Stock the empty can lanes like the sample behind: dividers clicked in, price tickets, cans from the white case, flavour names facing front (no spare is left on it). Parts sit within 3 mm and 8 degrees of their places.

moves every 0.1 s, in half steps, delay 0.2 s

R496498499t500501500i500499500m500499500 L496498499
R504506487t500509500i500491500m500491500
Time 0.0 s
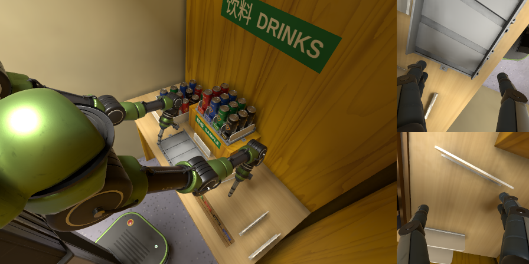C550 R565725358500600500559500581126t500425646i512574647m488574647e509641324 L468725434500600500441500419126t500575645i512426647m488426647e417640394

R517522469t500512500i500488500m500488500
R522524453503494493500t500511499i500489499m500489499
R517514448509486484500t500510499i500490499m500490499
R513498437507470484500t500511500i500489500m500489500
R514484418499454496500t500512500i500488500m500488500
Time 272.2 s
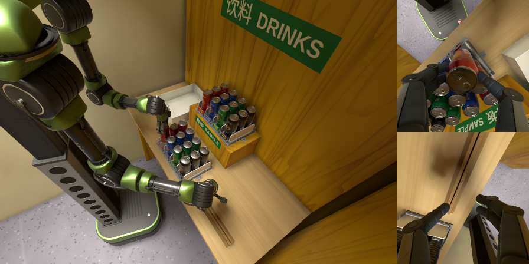C550 R523716331500600499452499412049t500467645i512532646m488533646e431661338 L465704429500600501522499598049t500533645i512467647m488467646e385662447

hold
L498506502
L501516504
L503526504
L500532502
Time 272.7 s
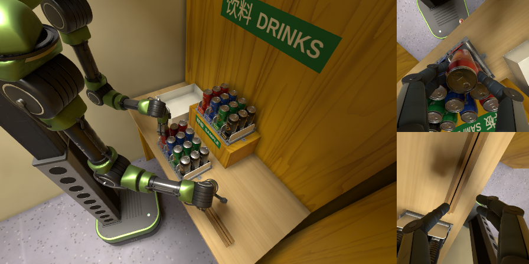C550 R523716331500600499452499412049t500467645i512532646m488533646e431661338 L466707429500600501519499598049t500533645i512467647m488467646e385662447

L498530500
L498526500
hold
L498506500
hold
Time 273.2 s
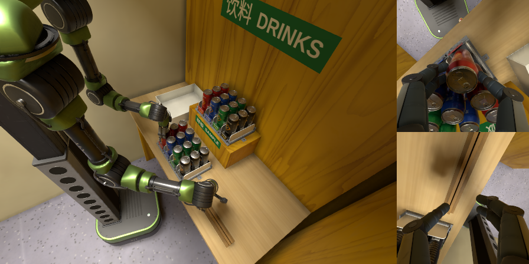C550 R523716331500600499452499412049t500467645i512532646m488533646e431661338 L466713429500600501519499598049t500533645i512467647m488467646e385662447

hold
L496504501t500485497i500513498m500513498
Lt500495499i500505499m500504499
L498502500t500501500i500499500m500499500
L498498500t500502500i500498500m500498500
L498480500t500502500i500496500m500496500
L496460501t500503500i500496500m500496500
L494442501500502498500t500512500i500489500m500488500
L486432500500506498500t500518500i500484500m500483500
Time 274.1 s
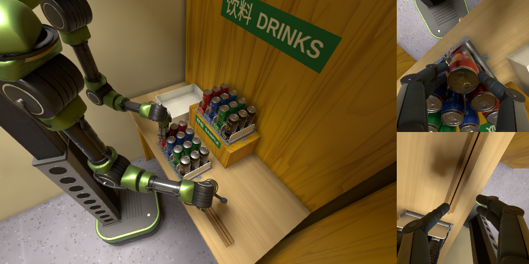C550 R523716331500600499452499412049t500467645i512532646m488533646e431661338 L466713429500600501519499598054t500536645i512465647m488465646e385662447

L466432502498512498500t500514500i500486500
L443434502498518498500m500492500
L421442504500528500500
L409448502500536502500
L409456502500538502500
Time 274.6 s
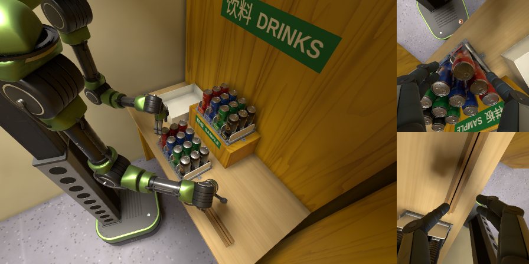C550 R523716331500600499452499412049t500467645i512532646m488533646e431661338 L462700429501600500524500597088t500553645i512448647m488448646e381662449

L417464502498532502500
L431474502498524500500
L447480501500518500500
L466488502
hold
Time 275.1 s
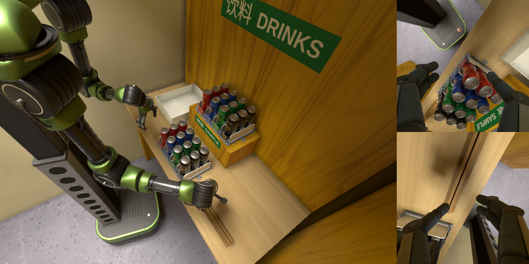C550 R523716331500600499452499412049t500467645i512532646m488533646e431661338 L444691429500600499547500588089t500554645i512447647m488447647e367659460

hold
hold
B499498500
B496492500
B490481500
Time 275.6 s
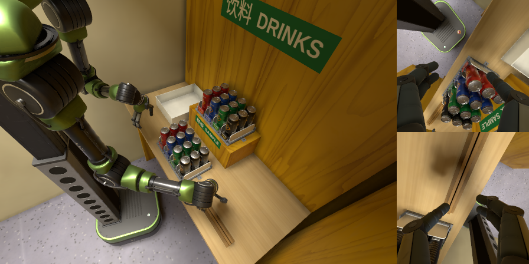C550 R523716331500600499452499412049t500467645i512532646m488533646e431661338 L440689429500600500551500586089t500554645i512447647m488447647e364658463

L497498494500500500500 B482467501
B476456501
B473450501
B472449501
L500500498 B474452501
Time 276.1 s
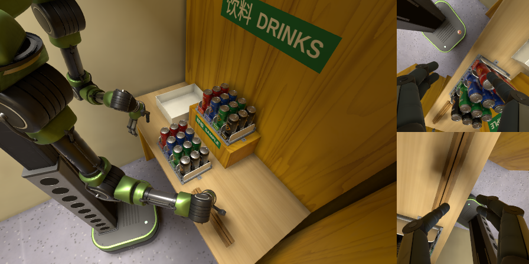C550 R519716316500600499452499412049t500467645i512532646m488533646e428661324 L437690414500600499551501586089t500554645i512447647m488447647e361658449

B478460501
B485472500
B492485500
hold
hold
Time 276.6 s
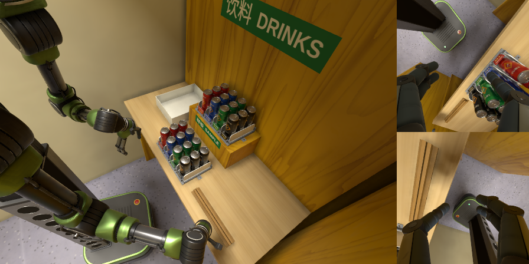C550 R514716290500600500452500412049t500467645i512532646m488533646e423661298 L431689388500600500550500586089t500554645i512447647m488447647e355658423

hold
hold
hold
hold
hold
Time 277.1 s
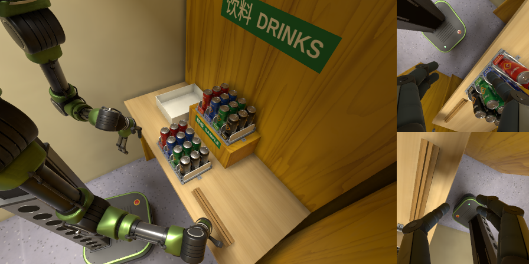C550 R515716292500600499452499412049t500467645i512532646m488533646e423661297 L432690390500600499550501586089t500554645i512447647m488447647e355658422

hold
hold
hold
hold
hold
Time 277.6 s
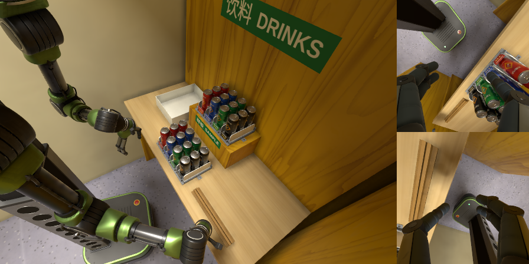C550 R515716291500600499452499412049t500467645i512532646m488533646e423661297 L432689389500600500550500586089t500554645i512447647m488447647e355658422

hold
hold
hold
hold
hold
hold
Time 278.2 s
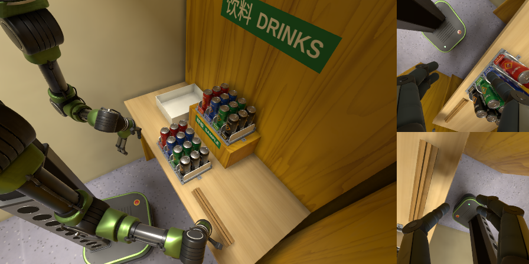C550 R515716291500600499452499412049t500467645i512532646m488533646e423661297 L432689389500600500550500586089t500554645i512447647m488447647e355658422

hold
hold
hold
hold
hold
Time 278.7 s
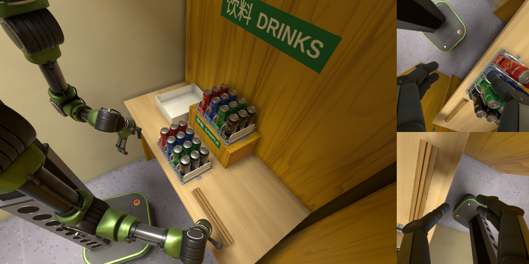C550 R515716291500600499452499412049t500467645i512532646m488533646e423661297 L432689389500600499550500586089t500554645i512447647m488447647e355658422

hold
hold
hold
hold
hold
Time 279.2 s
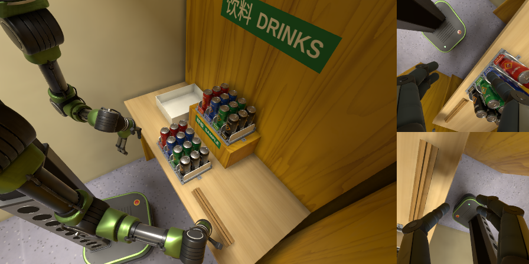C550 R515716291500600499452499412049t500467645i512532646m488533646e423661297 L432689389500600499550500586089t500554645i512447647m488447647e355658422

done
